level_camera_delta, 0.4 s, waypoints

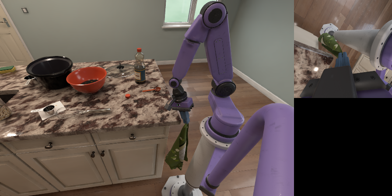R 201 507 452, 34 91 -26, 71 -42 -56, 2. Camera 524, 0 62 78, 100 0 0

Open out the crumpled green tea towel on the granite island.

R500500500500500500503
